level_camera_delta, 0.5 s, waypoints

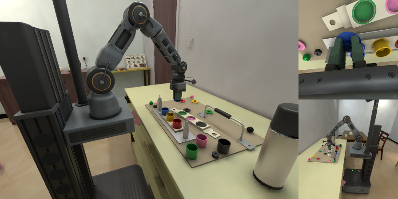R 165 306 781, 0 100 0, 31 0 -95, 15. Base. Camera 1181, -1 37 93, 100 4 0

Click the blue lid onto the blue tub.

R420527461500500501493
